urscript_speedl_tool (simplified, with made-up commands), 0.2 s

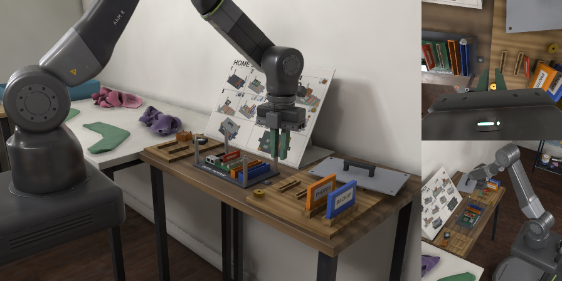R 163 351 913, -1 100 0, 78 1 -62, 14. Base. Camera 446, -1 32 95, 100 2 0

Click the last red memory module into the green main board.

speedl(in_tool([-0.045, 0.219, 0.002, 0.02, 0.00, -0.27]), a=5)
rq_move(222)
set_base([0.000, 0.000, 0.00])
